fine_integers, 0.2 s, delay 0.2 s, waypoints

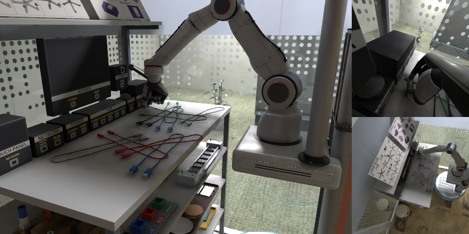R 732 -203 13, 39 2 -92, 3 -100 0, 0, tips 24 53 154, 26 79 156, 9 64 89, -14 61 79, -31 59 72. Base. Camera -9 1059 415, 39 -87 -30, -91 -41 -1
73191,-20287,1282,-30695,-483,-6177,0,2423,5297,15400,2600,7854,15643,910,6434,8880,-1409,6074,7928,-3116,5917,7199,0,0,0

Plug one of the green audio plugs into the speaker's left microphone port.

74005,-20298,1430,-30699,-507,-6160,48,2480,5856,15114,2652,7263,15341,910,6439,8874,-1430,6116,7898,-3059,5914,7199,0,0,0
